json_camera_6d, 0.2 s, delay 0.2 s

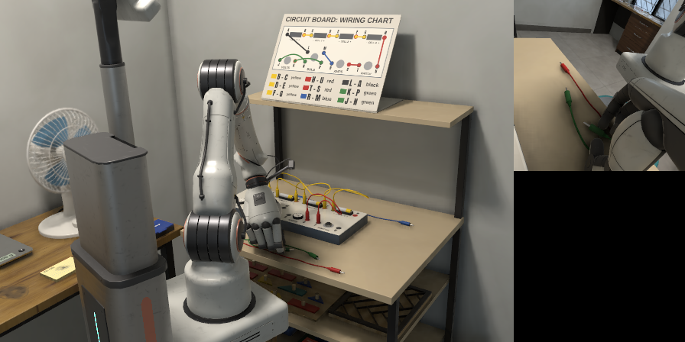R 74 229 1625, 30 90 31, -4 33 -94, 8, tips 25 46 155, 25 88 157, 9 62 105, -14 57 94, -31 55 85. Camera 1519, -5 -94 -34
{"arm": {"position": [0.074, 0.229, 1.625], "rotation": [0.952, -0.272, -0.141, -0.043, 0.335, -0.941], "gripper": 0.008, "thumb": [0.025, 0.046, 0.155], "index": [0.025, 0.088, 0.157], "middle": [0.009, 0.062, 0.105], "ring": [-0.014, 0.057, 0.094], "little": [-0.031, 0.055, 0.085]}}

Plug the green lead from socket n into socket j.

{"arm": {"position": [0.073, 0.232, 1.624], "rotation": [0.952, -0.273, -0.141, -0.043, 0.336, -0.941], "gripper": 0.007, "thumb": [0.025, 0.046, 0.155], "index": [0.025, 0.087, 0.157], "middle": [0.009, 0.062, 0.105], "ring": [-0.014, 0.057, 0.094], "little": [-0.030, 0.056, 0.085]}}
